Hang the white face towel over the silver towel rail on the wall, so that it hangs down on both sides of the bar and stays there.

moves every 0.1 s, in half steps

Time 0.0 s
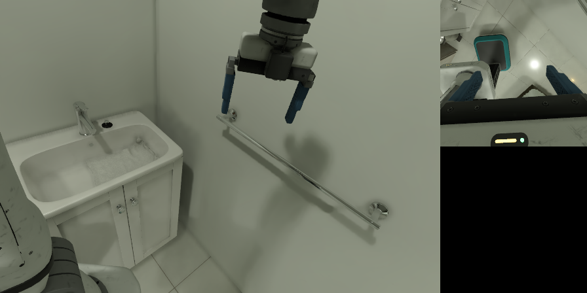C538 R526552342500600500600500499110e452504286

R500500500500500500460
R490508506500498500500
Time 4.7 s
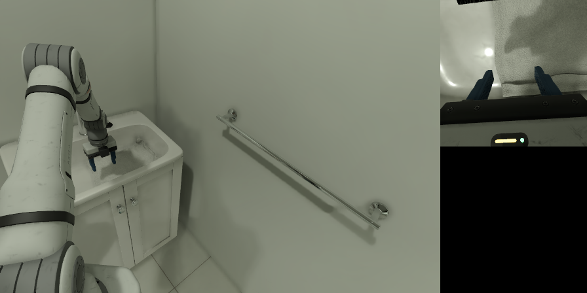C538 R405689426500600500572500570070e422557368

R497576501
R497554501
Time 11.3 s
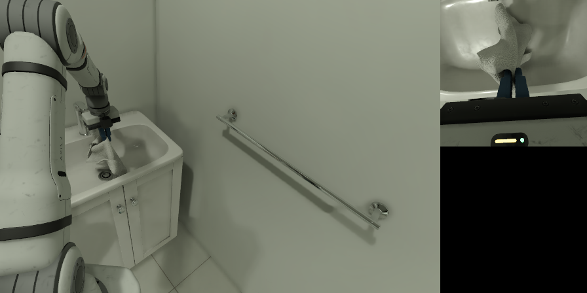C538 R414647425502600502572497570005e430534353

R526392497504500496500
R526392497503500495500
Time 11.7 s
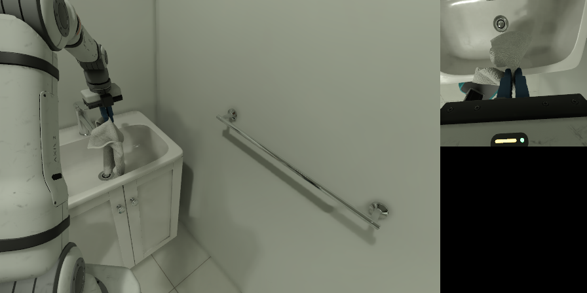C538 R419623425506600505571492570005e434524342

R529390497504500496500
R530392498504500496500
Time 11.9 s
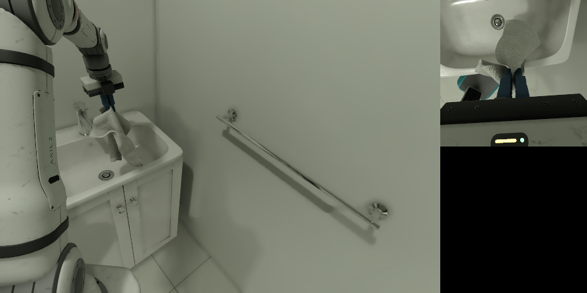C538 R421614424507600507571491570005e436520336

R532394498504500493500
R537396494504500493500
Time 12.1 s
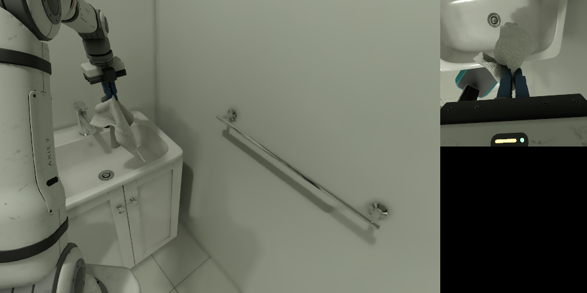C538 R425603424509599508571488569005e438518332

R545398491505500494500
R554402491507500495500
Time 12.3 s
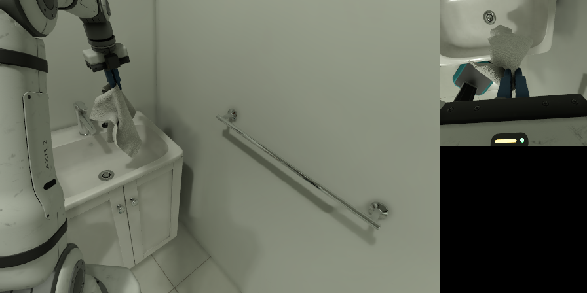C538 R431589423511599511571485569005e440515328

R562406489506500492500
R569412488506500492500
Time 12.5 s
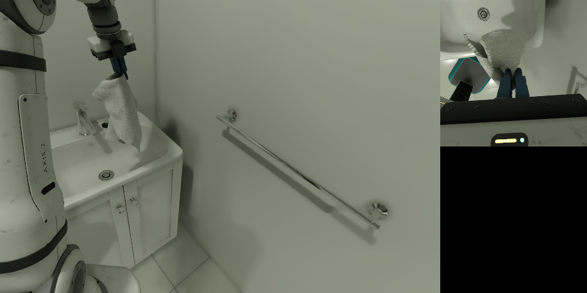C538 R438580422514598513570481569005e442513323

R574418486507500490500
R582422484507500490500
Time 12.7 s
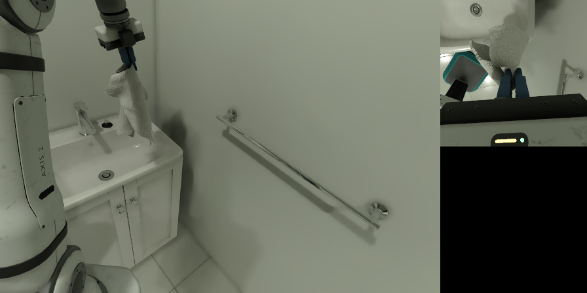C538 R444573421516598515570478568005e444511319

R588430482507500490500
R592438482509500491500
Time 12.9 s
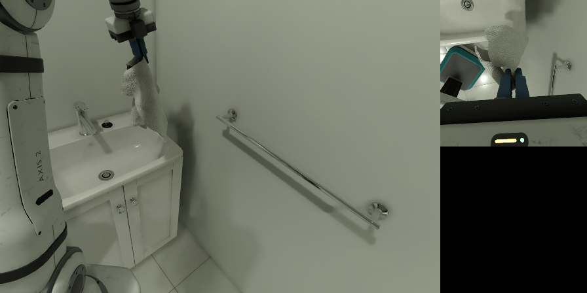C538 R456564418519596519569473568005e446510315

R597444482509500491500
R599446478510500489500
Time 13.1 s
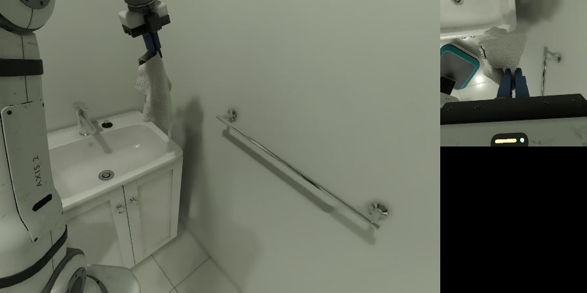C538 R466558416522595522568469567005e449508312

R599450478508500488500
R600450479508500488500
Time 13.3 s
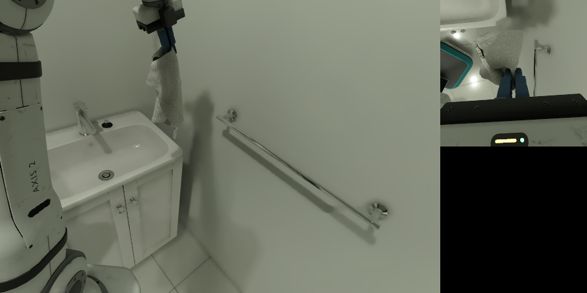C538 R477553414526593525566465566005e450507308

R602452480509500491500
R600452479509500491500
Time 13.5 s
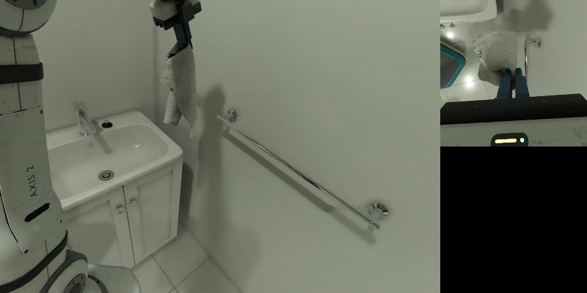C538 R485549413527592527565462565005e452507306

R601452477510500489500
R602454480510500489500
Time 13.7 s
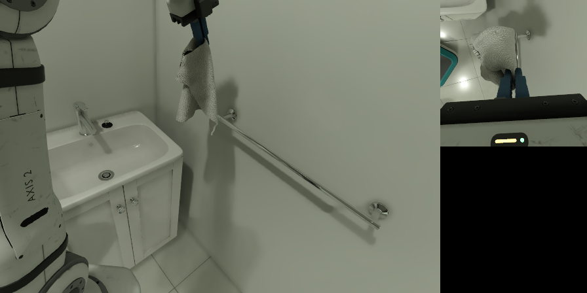C538 R499542410531590531564456563005e454507304

R604460481510502489500
R602468485508502488500
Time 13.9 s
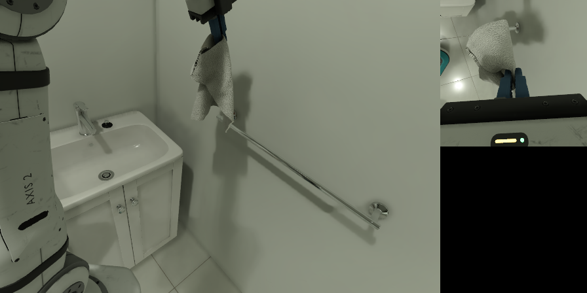C538 R510538408534588534563452561005e456507304

R597476486508500488500
R593484489509500491500
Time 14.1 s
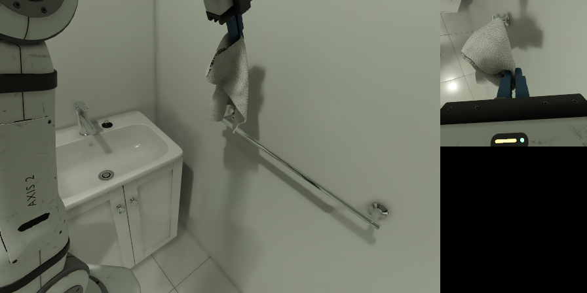C538 R520536407537585536560448560005e458507304

R592490491509500491500
R590494494509500491500
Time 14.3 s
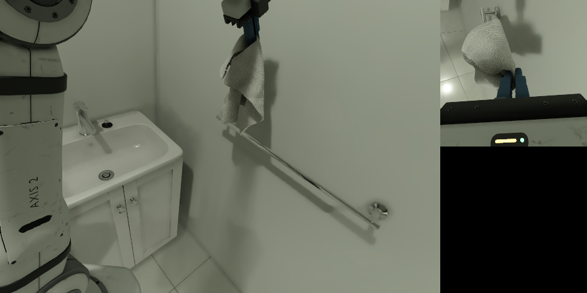C538 R528535406539584538559445559005e460507305

R590498494507500490500
R590498494507500490500
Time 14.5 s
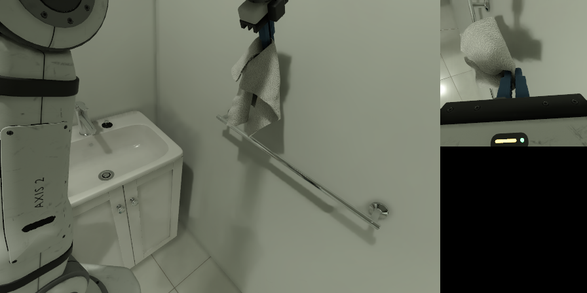C538 R540535405542581541557441557005e463508306

R589498493509500491500
R572500494508502493500
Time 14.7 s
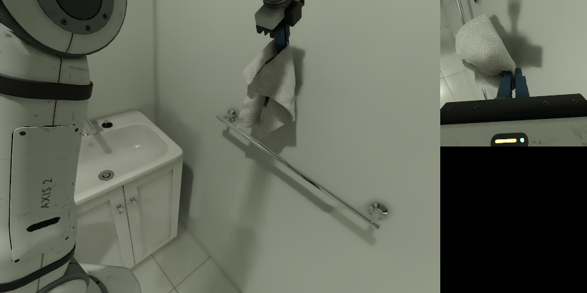C538 R547535405544579543556439556005e466509307

R551498497505502494500
R525498499
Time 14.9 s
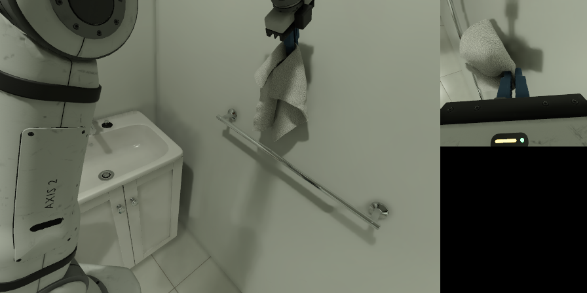C538 R553535404545577544555437554005e468510308

hold
hold
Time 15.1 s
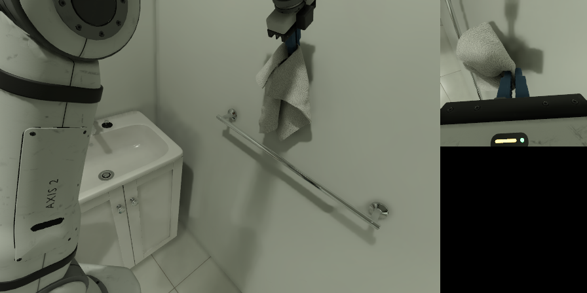C538 R554535404546577544555436554005e469510308

hold
hold
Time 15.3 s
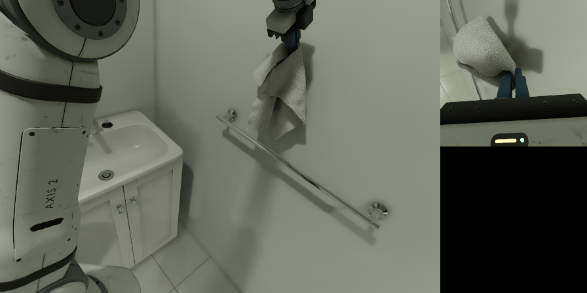C538 R554535404546577544555436554005e469510308

hold
R512504506
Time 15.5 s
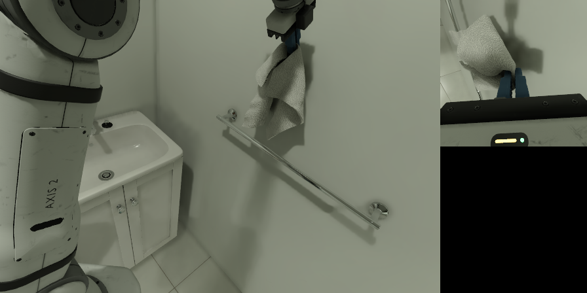C538 R554535404546577544555436554005e469510308

R524510514503500499500
R535526524
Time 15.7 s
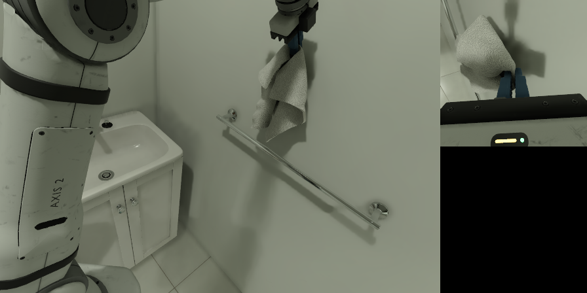C538 R557537406546577545555436554005e471511310

R535542524
R523558516499500502500
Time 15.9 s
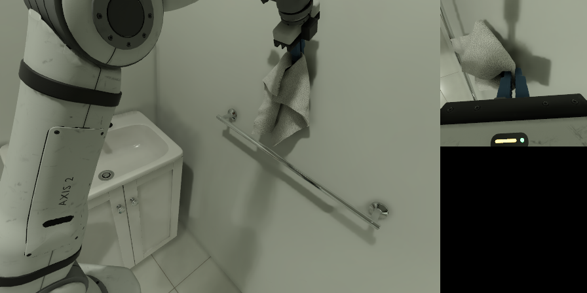C538 R561542409546577545555436554005e473512313

R509572505498500504500
R500578500498500504500
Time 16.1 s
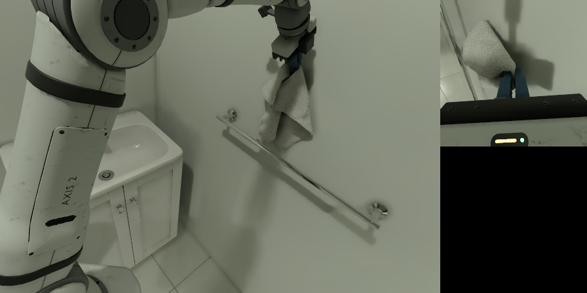C538 R561550409545578544556437554005e474513314

R498580499496500503500
R498580499496500503500
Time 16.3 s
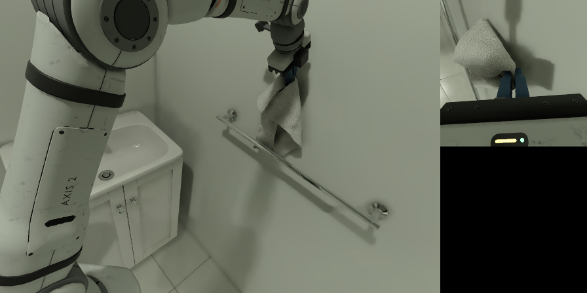C538 R561559409544579543556439555005e475513314

R498580499496500503500
R499580497498500504500
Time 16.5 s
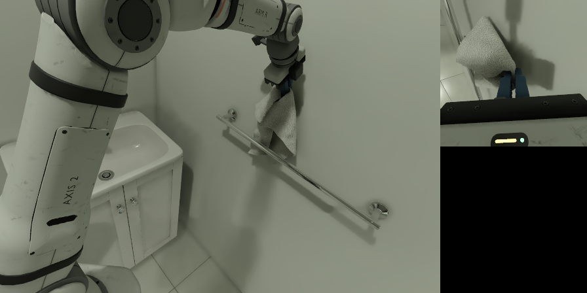C538 R561567409543580542557440556005e475513314

R500580500498500504500
R500580500
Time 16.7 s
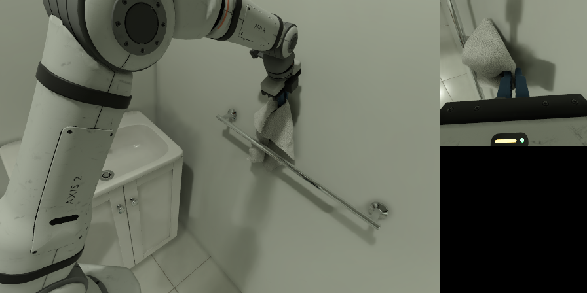C538 R561576410542581541558441556005e476514315

R500578500
R498578499
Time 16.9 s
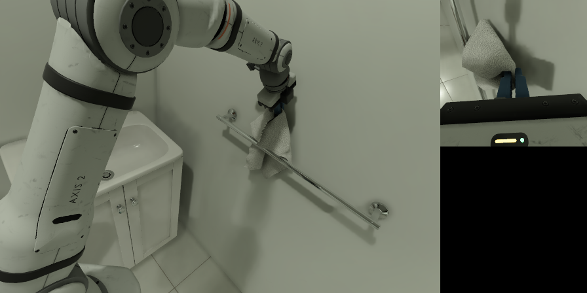C538 R561585410542581541558441556005e477515317

R499578497497500501500
R490568488496500503500
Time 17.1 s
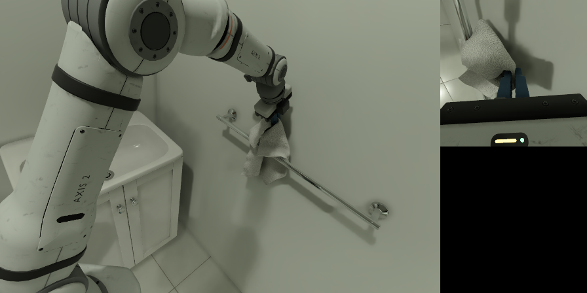C538 R561593409541582540558442557005e478516318

R478554478498500504500
R464524466498500504500
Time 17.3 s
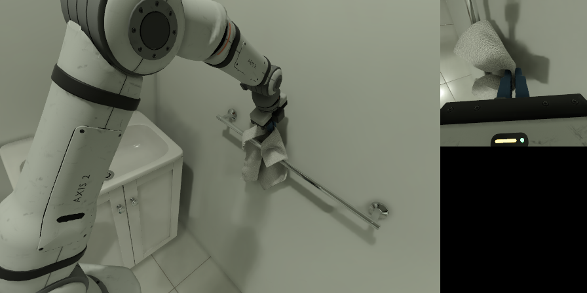C538 R558598406540582540559443557005e478515318

R456498458496500504500
R453494456495500506500
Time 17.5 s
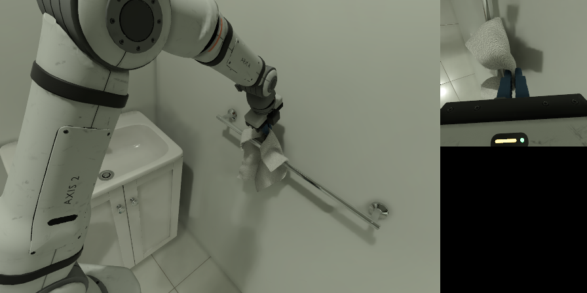C538 R553597402539583539560445558005e475513315

R455506457495500506500
R458522459496500504500
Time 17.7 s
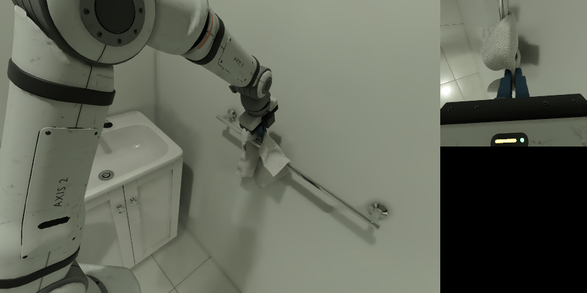C538 R550598398538584538560446559005e472511311

R461534462496500504500
R467544468496500504500
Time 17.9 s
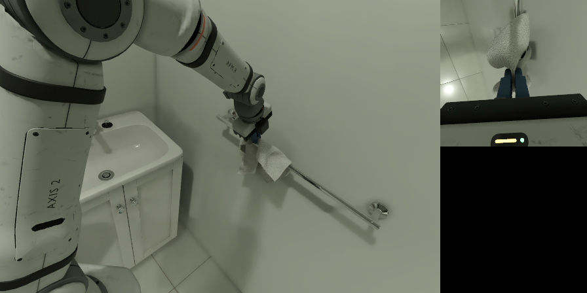C538 R545603393537586536561448560005e470510309

R472550475495500506500
R481552484496500504500
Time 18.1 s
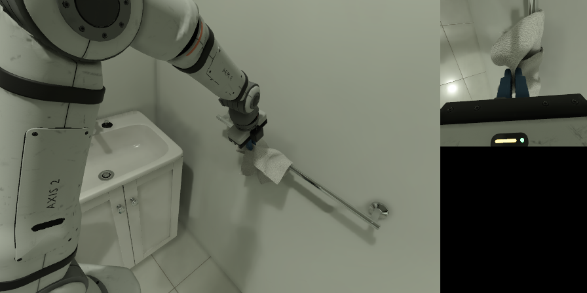C538 R542608391535587535562451561005e470510309

R492554494496500503500
R502554501
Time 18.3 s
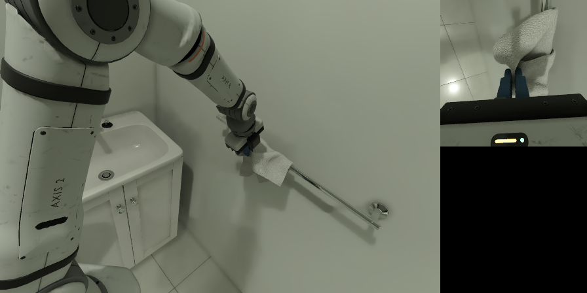C538 R542614391535587534562451561005e471511311

R508554506496500503500
R511552510
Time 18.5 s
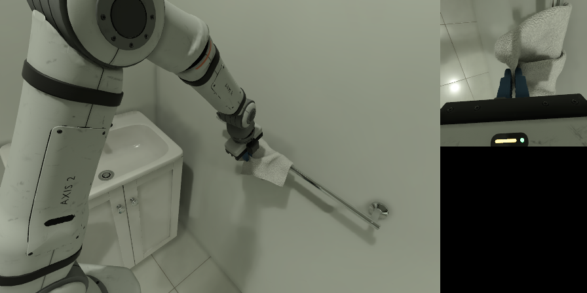C538 R542619391534588533563452562005e474513314

R511550510
R508542506
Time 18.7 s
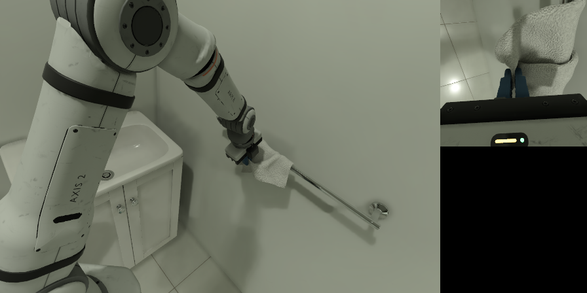C538 R544625393534588533563453562005e477515317

R504530504
R503514504
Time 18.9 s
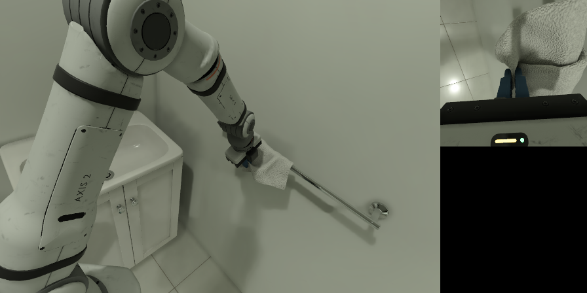C538 R544628393534588533563453562005e478516319

hold
R500500500
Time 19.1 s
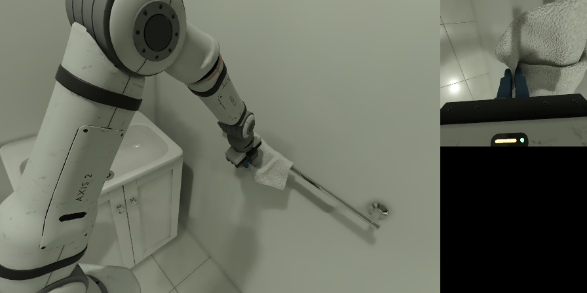C538 R544628393534588533563453562005e479516319

hold
hold
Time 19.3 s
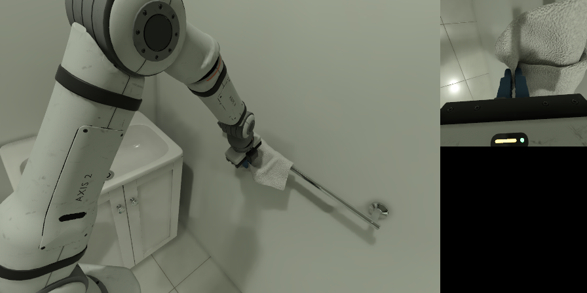C538 R544628393534588533563453562005e479516319

R500500500500500500525
hold
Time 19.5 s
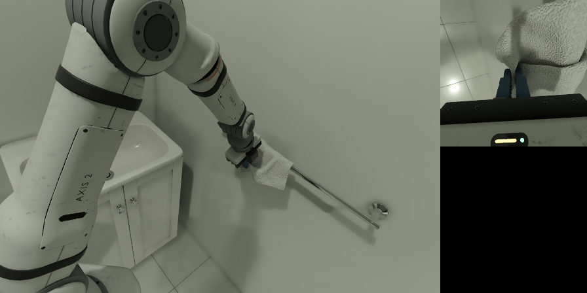C538 R544628393534588533563452562007e479516319

hold
hold
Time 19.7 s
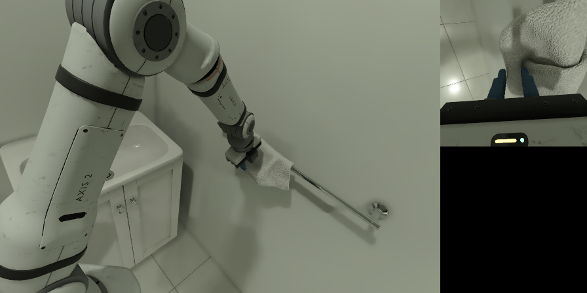C538 R544628393534588533563453562029e479516319

hold
hold
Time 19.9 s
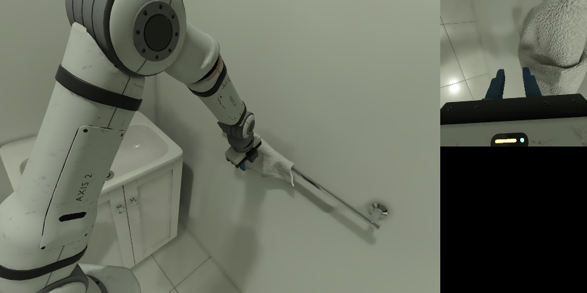C538 R544628393534588533563453562030e479516319

R498498499
R493490492499500502500
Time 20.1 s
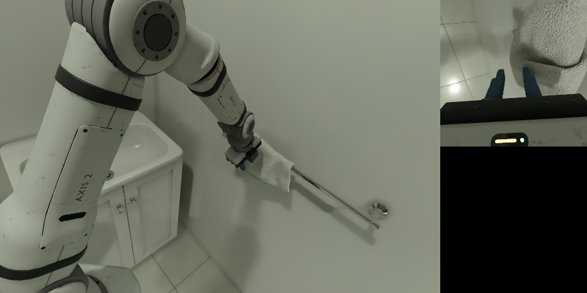C538 R544628393534588533563453562030e479516319

R484480483498500504500
R473466473498500504500
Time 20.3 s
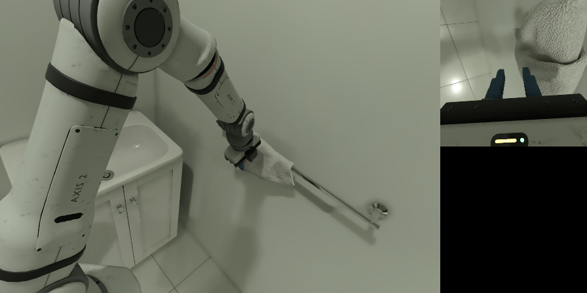C538 R542625391533589532564454562030e477515317

R464452466496500504540
R459444461496500504540
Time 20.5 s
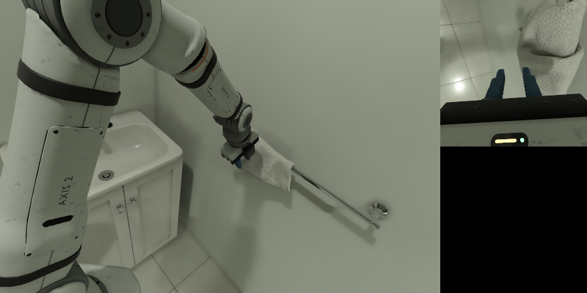C538 R539621388532590531564455563030e473512313

R459438461495500506540
R461430462495500506540
